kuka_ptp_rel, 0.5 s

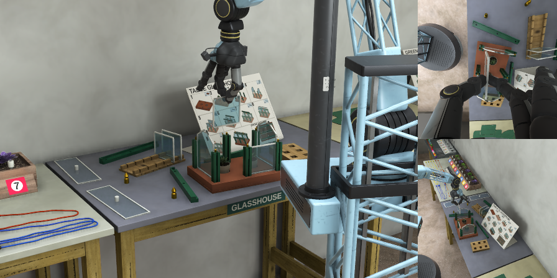R joints -15 10 23 113 -6 53 16, 515 324 306, 7 4 -100, 90 43 8, 0, tips 0 -12 175, 30 108 170, 0 9 178, -30 104 173. Torso joints 470. Base. Camera -1418 648 792, 94 -13 -31, -14 -99 -1

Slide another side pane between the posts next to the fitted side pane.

PTP_REL {A1 -0.90, A2 1.59, A3 -1.35, A4 6.07, A5 -1.19, A6 -7.61, A7 7.33}
